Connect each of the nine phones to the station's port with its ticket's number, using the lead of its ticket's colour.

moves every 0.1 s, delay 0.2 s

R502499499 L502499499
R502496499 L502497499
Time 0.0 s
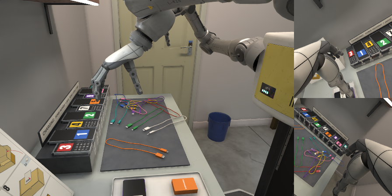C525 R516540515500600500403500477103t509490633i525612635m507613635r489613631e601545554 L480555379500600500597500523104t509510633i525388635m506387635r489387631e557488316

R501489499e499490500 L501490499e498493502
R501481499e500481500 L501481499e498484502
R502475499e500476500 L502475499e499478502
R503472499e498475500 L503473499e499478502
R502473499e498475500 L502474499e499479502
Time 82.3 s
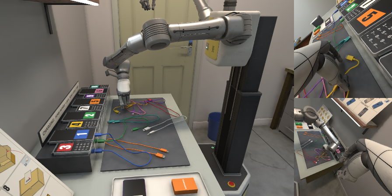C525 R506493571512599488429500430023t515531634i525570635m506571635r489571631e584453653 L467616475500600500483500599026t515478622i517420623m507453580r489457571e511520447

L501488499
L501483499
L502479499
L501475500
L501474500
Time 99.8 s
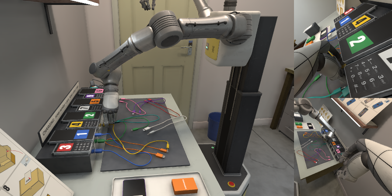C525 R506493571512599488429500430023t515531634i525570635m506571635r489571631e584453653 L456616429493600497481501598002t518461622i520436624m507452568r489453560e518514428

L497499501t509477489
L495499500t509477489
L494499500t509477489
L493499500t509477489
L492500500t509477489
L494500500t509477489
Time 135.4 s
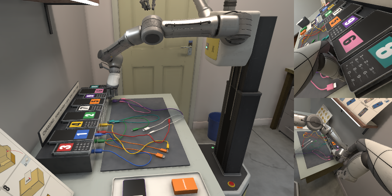C525 R506493571512599488429500430023t515531634i525570635m506571635r489571631e584453653 L448616500494599508496491600000t518457621i522446621m507451566r489453559e508518476

Lt498510501i498486502m499500510r500501506
Li498493501r500501504
Lt500500501m500500502
Li498500500
L504500499499500499500t500499500i499502500
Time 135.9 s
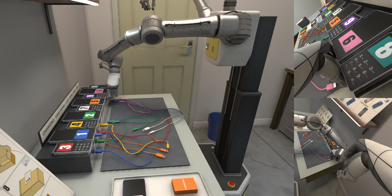C525 R506493571512599488429500430023t515531634i525570635m506571635r489571631e584453653 L448616501494599508496491600015t516470622i518426624m506453580r489456570e508518477

L508500500498499498500i499503500
L510501501497498498500t500499500i500503500
L511501501496498498500t500499500
L511501501496499497500
L510501501496499497500t500499500i500501500
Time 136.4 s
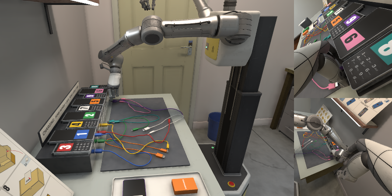C525 R506493571512599488429500430023t515531634i525570635m506571635r489571631e584453653 L450616501496600506494494600013t516469622i517428624m507453580r489457571e508519478

L508501500
L504500499499499499500
hold
hold
Li500500499
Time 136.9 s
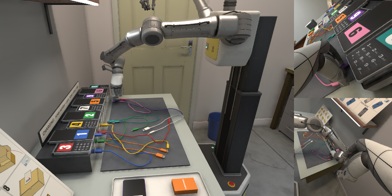C525 R506493571512599488429500430023t515531634i525570635m506571635r489571631e584453653 L454617501500600500492500600011t517468622i518429624m507453580r489457571e508520480

Lt501496500i501503500
L502499499t501495500i501504500
Lt501495500
Lt501495500i500504500
Lt501495500i500504500
Lt501495500i500504500
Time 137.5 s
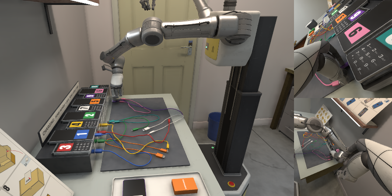C525 R506493571512599488429500430023t515531634i525570635m506571635r489571631e584453653 L454617501500600500492500600005t517464622i519432624m507453580r489457571e508521481

Lt501495500i501504500
Lt501495500i501504500
Li500504499
Li500504499
Lt500499500i500504500
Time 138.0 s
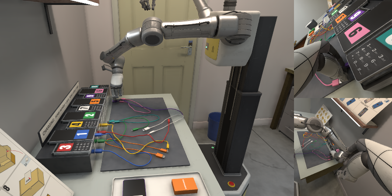C525 R506493571512599488429500430023t515531634i525570635m506571635r489571631e584453653 L454617501500600500492500600000t519456622i519437624m507453580r489457571e508520481

hold
L500499499i500501500
L499499499t501492497i501505496m500500499r500499499
L498499499t503484493i503513491m500500497r500500497
L497499499t503484492i503514491m500500496r500500497
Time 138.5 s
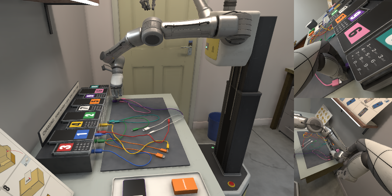C525 R506493571512599488429500430023t515531634i525570635m506571635r489571631e584453653 L454617501500600500492500600000t519455623i519441625m507453580r489457571e508521481

L497499498t502492497i500508496r500500497
L498499498t500499499i498501499m500500497r500500497
L498500498t500501500i501500500m500500497r500500497
L497499499i500500499m500500497r500499497
L497499499m500499497
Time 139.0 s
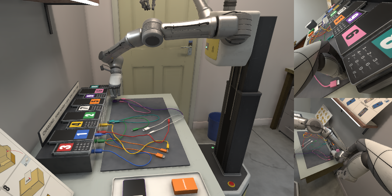C525 R506493571512599488429500430023t515531634i525570635m506571635r489571631e584453653 L452617501500600500492500600000t519452622i520441623m507453576r489456567e509522482

L498499499m500499499r500499500
L499499498
Lt500498500m500500501
L501499499
Li500502500
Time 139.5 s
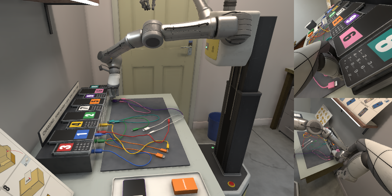C525 R506493571512599488429500430023t515531634i525570635m506571635r489571631e584453653 L450617501500600500492500600000t519454622i519440623m507452572r489455564e509524483

Lr500500501
L507498499t500501500i500501500m500500501
L515496500t499508500i500495500m500500502r500501503
L518491500t498514500i499489500m500500502r500501505
L517484500t497515500i498488500m500500502r500501505
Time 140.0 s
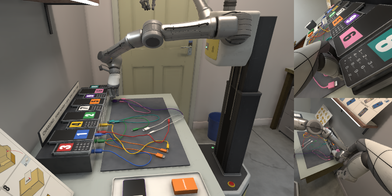C525 R506493571512599488429500430023t515531634i525570635m506571635r489571631e584453653 L450617501500600500492500600000t519453622i519440624m507452573r489455565e509523482

L511480500i499493500m500500502
L505481499t499504500m500501505
L502487499
L501494499i500501500m500500503
L501498499
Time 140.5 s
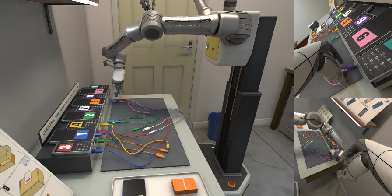C525 R506493571512599488429500430023t515531634i525570635m506571635r489571631e584453653 L457609501500600500492500600013t516470622i518428624m507453577r489457571e508513478

hold
Lt500501500
L500502496500503502500
L497508493500506504500
L495512490500508505500
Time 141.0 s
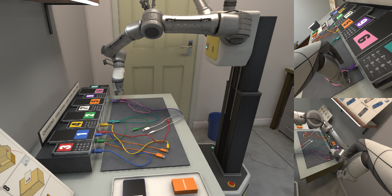C525 R506493571512599488429500430023t515531634i525570635m506571635r489571631e584453653 L457608501500600500492500600013t516470622i518428624m507453580r489457571e508512477

L495513490500508504500
L497513492500506503500
L499515494
L500512492
L500506486
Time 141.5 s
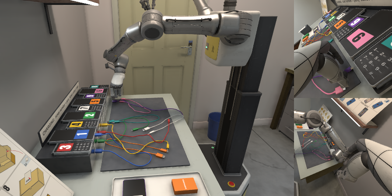C525 R506493571512599488429500430023t515531634i525570635m506571635r489571631e584453653 L454615497493600500505500600014t516470622i518428624m507453580r489457571e508513475

L501496488501500499500
L503488495500500496500
L506483501500500495500
L508483502500500496500
L510485501
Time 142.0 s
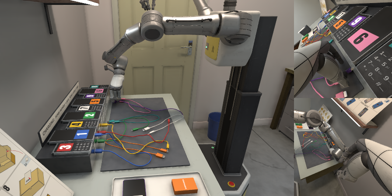C525 R506493571512599488429500430023t515531634i525570635m506571635r489571631e584453653 L454615494497600500505500600014t516470622i518428624m507453580r489457571e508514472

L511485500500500499500
L509489499
hold
hold
L500499500
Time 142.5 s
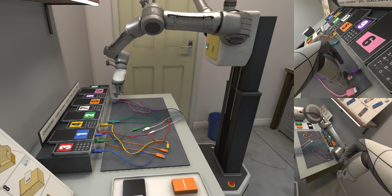C525 R506493571512599488429500430023t515531634i525570635m506571635r489571631e584453653 L459608494499600500505500600014t516470622i518428624m507453580r489457571e508507470

hold
L499503498506500501500t500498499i500502499
L495510495516500503500t500495499i500505499m500500498r500500498
L493516493521500504500t500498500i500501500m499500500r500500501
L493520495520500503500t500501501i500499501m500500501r500500501
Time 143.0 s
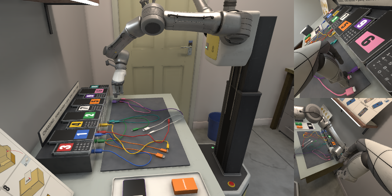C525 R506493571512599487429500430023t515531634i525570635m506571635r489571631e584453653 L458609495499600507505494600012t516470622i518429623m507453580r489457571e508507468

L495519498513500502500
L498515502506500501500
L500508503
L501503502
hold
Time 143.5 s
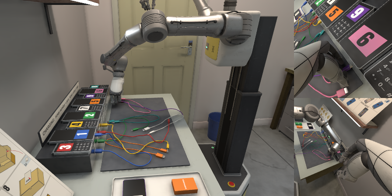C525 R506493571512599488429500430023t515531634i525570635m506571635r489571631e584453653 L454618495495595530506470595012t516469622i518429624m507453580r489457571e509513455

hold
hold
hold
Lt500498500i500502500
Lt501495500i500505500
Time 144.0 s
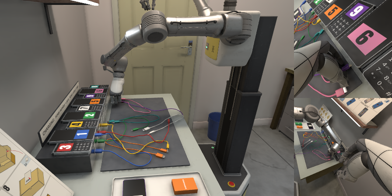C525 R506493571512599488429500430023t515531634i525570635m506571635r489571631e584453653 L454619495495595530506470595012t516469622i518429624m507453580r489457571e509514455

L501500499t501494500i500505500
Lt501494500i501505500
Lt500499500i501506500
hold
Lt500498499i500501499
Lt501492498i501504497m500500499r500500499
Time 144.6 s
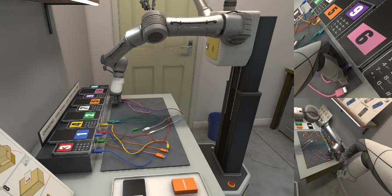C525 R506493571512599488429500430023t515531634i525570635m506571635r489571631e584453653 L454619495495595530506470595004t517464623i519435624m507453580r489457571e509514455

Lt501492498m500500498r500500498
Lt501493498m500500497r500500497
hold
L501501499i500505498m500500498
L501500499t501493498i501506498m500500498r500499499
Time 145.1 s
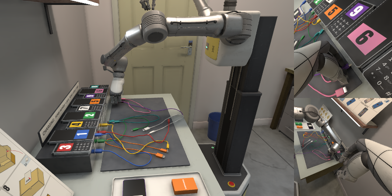C525 R506493571512599488429500430023t515531634i525570635m506571635r489571631e584453653 L454619495495595530506470595003t517463622i519437623m507453578r489457569e509514455

L501497499r500499498
L501492499
L501487499t501493498i501508496m500500499
L501484500t501493498i501509495
L501488500t501492498i501510495m500500499r500500499
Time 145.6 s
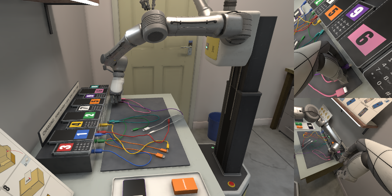C525 R506493571512599488429500430023t515531634i525570635m506571635r489571631e584453653 L454618495495595530506471595001t518462622i520436624m507453576r489456567e509513455

Lt501491497i502511494m500500499e500496503
hold
L501499499t501490497i502513494m500500499r500500499
Lt501489497i502513493m500500499
Lt501488496i502514492m500500498
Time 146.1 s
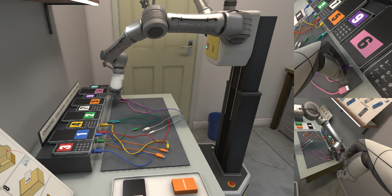C525 R506493571512599488429500430023t515531634i525570635m506571635r489571631e584452653 L454613495495595530506470595000t518461622i520436624m507453574r489456566e509509455

Lt501488496i502515491r500499499
Rt499497500i500504501m500498499 Lt501487496i502516491
Rt498487502i499516503m499487490r500492496 Lt501487495i503517490
Rt496473502i497529502m499477471r499479480 Lt501486495m500499499r500500499
Rt495467499i494531499m500481460r500472458 Lt501485494i504518489
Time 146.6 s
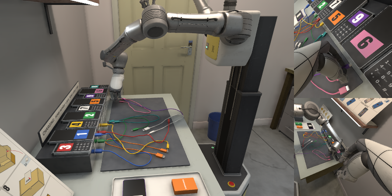C525 R506493571512599488429500430024t515531634i525571635m506570635r489571631e584452653 L454613495495595530506470595000t518461622i518436624m507453572r489455564e509509455

Rt496472497i494525496m501493461r501482454 Lt501484494i504519489r500500499
Ri495514497m501499475r501495464 Lt501484494i504520488m500500499r500500499
Rm501499489r501500485 Lt501483494
Rm500499496r500500493 Lt501483493i503521486m500500499
Rr500500497 Lt501482493i503522486m500500499r500499499
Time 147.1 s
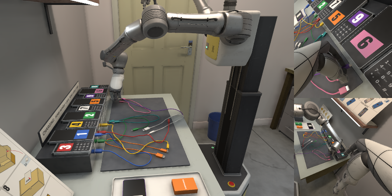C525 R506493571512599488429500430072t509491634i518611635m506548585r489543579e584452653 L454614495495595530506470595000t518461622i519436625m507452571r489455563e509509455

Rt501505501i500497501m500500499 L504494499t502482493i503523485m500500499
Rt501508501i499494501 L509483499t501481492i503524484m500500499r500499499
Rt502511500i500491500 L515472496499505501500t502480492r500500499
Rt502510500i500490500 L520465491498512502500t502479492m500499499
Rt502509499i500491499 L522461486497517503500t502479491i505524483r500500499
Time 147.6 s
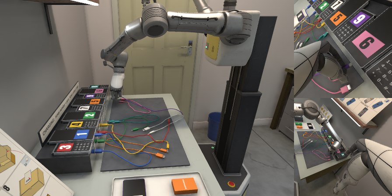C525 R506493571512599488429500430066t509495634i516607636m507547580r489543572e584452653 L456611495495595530506470595000t518460621i518436625m507452570r489454562e510506453

Rt502509496i500491496 L522460483496520504500t502480491m500500499
Rt502510493i500490493 L523461482495522505500t502480492i505525483m500500499
Rt503510490i500490490 L523462481496523505500t501480492
Rt502510492i500490492 L523462480496523505500t501480492
Rt502510495i501491495 L524463479497523505500t501480492
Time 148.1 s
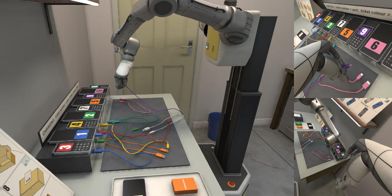C525 R506493571512599488429500430040t513512630i516590632m507547580r489543572e584452653 L467591488496597525536478590000t518460621i518436625m507451568r489454561e517486441

Rt501508498i501490498 L527467479498523506500t501480492e533472466
Ri501490500 L532473476498524506500t501480492
Ri500495500 L535481474498524506500t501480492
Rt500503500i500495500 L537489472499523506500t501480492
Rt501504500i501496500 L538496472500522506500t501480492
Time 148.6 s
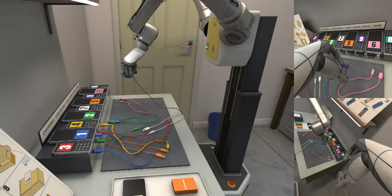C525 R506493571512599488429500430019t516525622i517574623m507547580r489543572e584453653 L480573477495597522573488567000t518460621i519436625m507451568r489454561e535469422

L538499473501521506500t501480492
Rt500504500i500498500 L534500476501518505500t501480492i506525482e551517455
Rt501504500 L526499482501514503500t501480492e545518464
Rt500501500i500498499r500500499 L516500489501509502500t501480492e529512479
Rt500506498i501492497m500500498r500501497 L507500496t501480492
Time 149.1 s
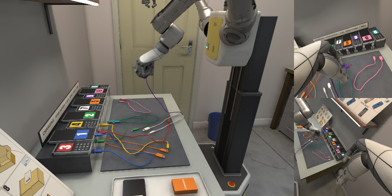C525 R506493570512599488429500430011t516530622i518568624m507547580r489543572e583453652 L500571463493597524594498533000t518460621i518436625m507451568r489454561e562472397

Rt500502500i500499500m500501500r500501500 Lt501480492
Rt500504499i500497499m500500499r500500499 Lt501480492
Rt500499501i500504501m500500501r500500501 Lt501480492
Ri500503501 Lt501480492
Rr500500501 Lt501480493
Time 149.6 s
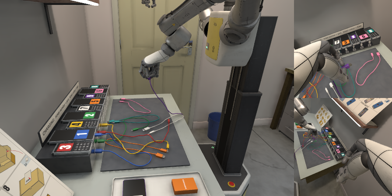C525 R506493571512599488429500430005t517535621i519565623m507547579r489544571e583452652 L503571460494596526597500525000t518460621i518436625m507451568r489454561e570475391

R503499500 L502498501t501480493
Lt501480493
Lt501480492
Lt500480492
Lt500480492
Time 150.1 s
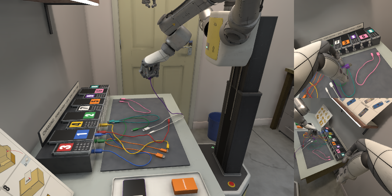C525 R507493570512599488429500430007t517534622i519568624m507547580r489544571e584453653 L504571460494596526597500525000t518460622i518436625m507451568r489454561e570475391

R502499500 Lt500480492
Lt500480492
R501499500 Lt500480492
R498499501499501501500 Lt500481492i506525481
R495499502498502502500 Lt500481492
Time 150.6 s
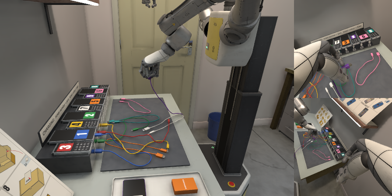C525 R507493570512599488429500430007t517534622i519568624m507547580r489544571e584453653 L504571460494596526597500525000t518460622i518436625m507451568r489454561e570475391

R491500503497504504500 Lt500481492
R486500504495505505500 Lt500481492
R483499504493506506500 Lt500481492
R480498505492507508500 Lt500481493
R478497507491507510500e500508508 Lt500480493
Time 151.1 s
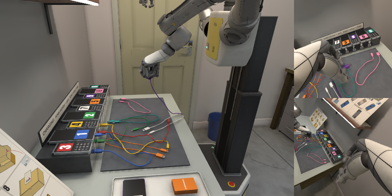C525 R501493571505598481425492435007t517534622i519568624m507547580r489544571e584453653 L504571460494596526597500525000t518460622i519436624m507451568r489454561e570475391

R476495508490507511500e500510510 Lt500480493
R476493509489507512500e500511510 Lt500480492
R476491511487506514500 Lt500480492
R478489513487504516500 Lt500480492
R481484517487502519500 Lt499481492i506526481
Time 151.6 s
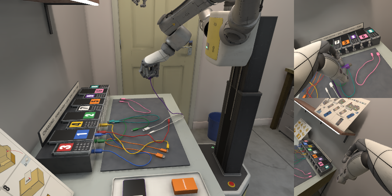C525 R487490574484592464421467448007t517534622i519568624m507547580r489544571e584458658 L504571460494596526597500525000t518460622i519436624m507451568r489454561e570475391

R486479523488500523500e510520518 Lt499481492
R492476529491498528500e513524521 Lt499481492
R499475535496496531500e516527522 Lt499481493
R507477537502495533500e517529522 Lt499481493
R512481540507495535500e518533522 Lt499481493
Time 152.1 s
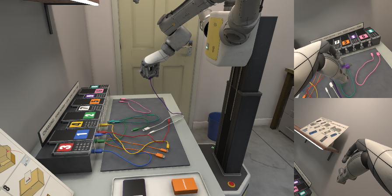C525 R477479585451570448443429459007t517534622i519568624m507547580r489544571e589467667 L504571460494596526597500525000t518461622i519437624m507451568r489454561e570475391

R516487540510496537500e518536521 Lt499481493
R520496536514496537500 Lt499481493
R523504531516496536500 Lt499481493
R525515524518496535500e512545515 Lt499481493
R526525517519495535500e509549513 Lt499481493
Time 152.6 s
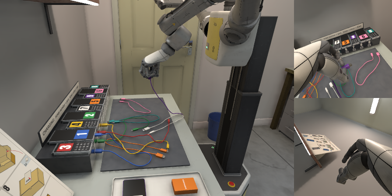C525 R483471605420535452500419442007t517534622i519568624m507547580r489544571e599487679 L504570461494596526597500525000t518461622i519437624m507451568r489454561e570475391

R526534509521494535500e506551510 Lt499481493
R523542504522494534500e500553506 Lt499481493
R518548498523495535500e494557503 Lt499481493e498500502
R510552493523496537500e485560498 Lt499481493
R500554486523498538500e478563493 Lt499481493
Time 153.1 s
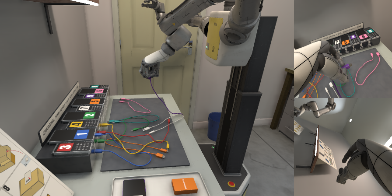C525 R495486612413496450547461421007t517534622i519568624m507547580r489544571e605515686 L504570461494596526597500525000t518461622i519437624m507451568r489454561e570475391

R488553478521498538500e463566485 Lt499481493
R479549468518497536500e452565477 L501500499t499481493
R472544457514494530500e444558470 Lt499481493
R469539446510491522500e436548462 Lt499481493
R470534435507488515500e432539456 Lt499481493i506526480
